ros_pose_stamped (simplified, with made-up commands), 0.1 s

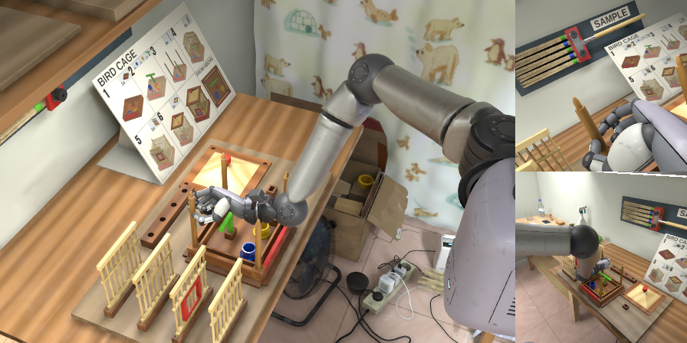R 585 -211 145, 77 59 -24, 62 -79 2, 3, tips 15 27 90, 16 47 92, 5 38 54, -9 36 48. Base. Camera 278 583 1019, 15 -73 -67, -98 -21 0
pose: {position: {x: 0.5851, y: -0.2107, z: 0.1452}, orientation: {x: -0.743, y: -0.264, z: -0.584, w: 0.191}}
gripper: {position: 0.0028}
thumb: {thumb_x: 0.0152, thumb_y: 0.0272, thumb_z: 0.0902}
index: {index_x: 0.0161, index_y: 0.0475, index_z: 0.0917}
middle: {middle_x: 0.0053, middle_y: 0.0376, middle_z: 0.0543}
ring: {ring_x: -0.0090, ring_y: 0.0356, ring_z: 0.0482}
base: {forward: 0.0000, left: 0.0000, turn_left: 0.000}

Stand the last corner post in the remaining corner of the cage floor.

pose: {position: {x: 0.5845, y: -0.2109, z: 0.1393}, orientation: {x: -0.743, y: -0.264, z: -0.584, w: 0.192}}
gripper: {position: 0.0000}
thumb: {thumb_x: 0.0156, thumb_y: 0.0301, thumb_z: 0.0892}
index: {index_x: 0.0160, index_y: 0.0439, index_z: 0.0898}
middle: {middle_x: 0.0053, middle_y: 0.0371, middle_z: 0.0547}
ring: {ring_x: -0.0090, ring_y: 0.0357, ring_z: 0.0481}
base: {forward: -0.0002, left: 0.0000, turn_left: 0.000}
